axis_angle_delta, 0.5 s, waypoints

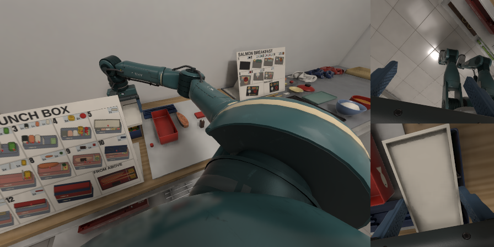R 576 -291 89, -4 -2 -100, 52 85 -4, 83. L 273 331 223, 0 0 -100, 0 -100 0, 110. Base. Head -53 42. Camera 80 -66 445, 45 -59 -67, -80 -60 0

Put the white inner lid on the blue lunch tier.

right position: 0.8 1.4 -2.0; rotation: -1.00 0.08 -0.02 0.2; gripper: 7.4
left position: 0.0 0.0 0.0; rotation: -0.43 -0.68 -0.60 0.1
base: 0.0 0.0 0.0
